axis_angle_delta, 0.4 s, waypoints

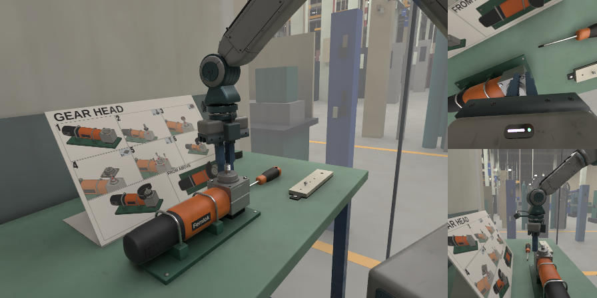R 522 229 103, 0 0 -100, 6 -100 0, 12. Base. Camera -13 522 313, 85 -46 -25, -49 -87 -6

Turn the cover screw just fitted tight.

position: 0.0 0.0 0.0; rotation: -0.07 0.15 -0.99 0.1; gripper: 0.0
base: 0.0 0.0 0.1
